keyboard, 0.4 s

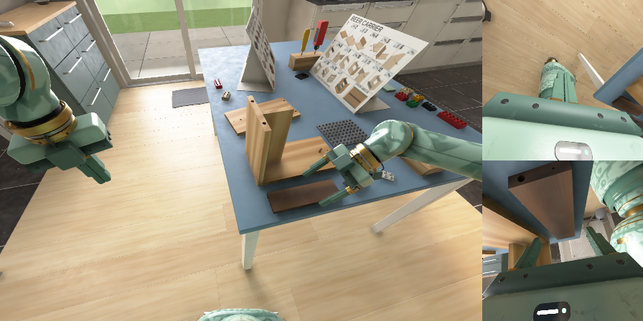R 205 430 265, -68 71 -17, 23 -1 -97, 86. L -281 300 211, 1 100 0, 86 -1 51, 0. Base. Head 0 50. Camera 481, 0 77 64, 100 0 0

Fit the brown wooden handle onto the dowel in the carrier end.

R> a24 f23 s3 L> z5
